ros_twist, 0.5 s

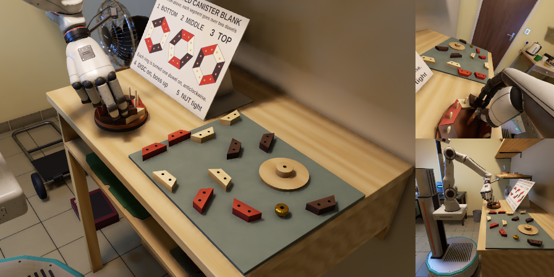R 472 -36 63, 20 -11 -97, -25 -97 6, 21, tips 22 45 176, 34 87 178, 9 87 178, -15 61 79, -31 59 72. Base. Camera 67 -967 661, 50 65 -57, 80 -60 2

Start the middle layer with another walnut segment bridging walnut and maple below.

twist: {linear: {x: 0.000, y: 0.000, z: 0.046}, angular: {x: 0.00, y: 0.00, z: 0.00}}
gripper: {position: 0.028}
thumb: {thumb_x: -0.002, thumb_y: -0.028, thumb_z: 0.006}
index: {index_x: 0.002, index_y: 0.017, index_z: 0.003}
middle: {middle_x: 0.001, middle_y: 0.017, middle_z: 0.004}
ring: {ring_x: 0.000, ring_y: 0.000, ring_z: 0.000}
little: {little_x: -0.001, little_y: 0.000, little_z: 0.002}
cmd_vel: {linear: {x: 0.000, y: 0.000}, angular: {z: 0.000}}
